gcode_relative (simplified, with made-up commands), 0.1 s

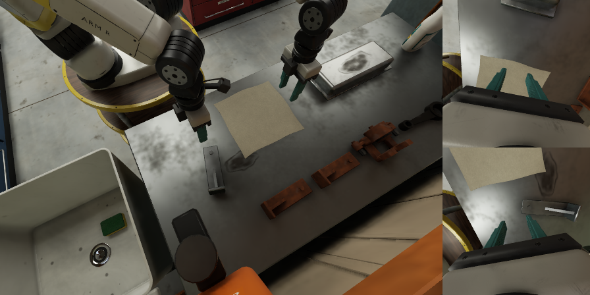R 524 76 101, 0 -1 -100, 100 -2 0, 52. L 523 407 80, 0 0 -100, 100 -1 0, 52. Camera 815 13 629, -36 17 -92, 47 88 -3

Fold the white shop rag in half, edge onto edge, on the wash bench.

T1 G91 G1 X-1.0 Y23.7 Z-1.6
